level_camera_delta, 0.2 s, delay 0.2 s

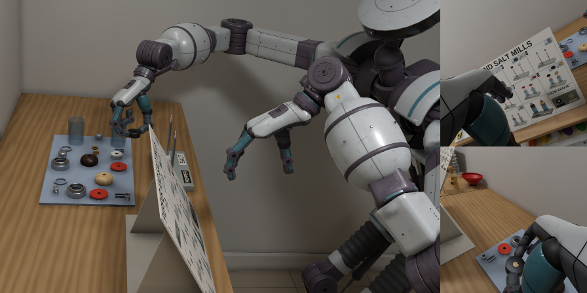R -159 664 1451, 23 93 -29, -78 0 -63, 17, tips 25 32 133, 26 83 135, 9 56 79. L 164 558 1125, 0 100 0, 95 0 31, 119, tips 22 14 152, 30 -130 154, 6 -130 154. Base. Camera 809, 6 42 91, 99 -13 0

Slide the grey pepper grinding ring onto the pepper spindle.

R583461532500529500485t500504498i501495498m500500500 L500500500500500500500 B500500500
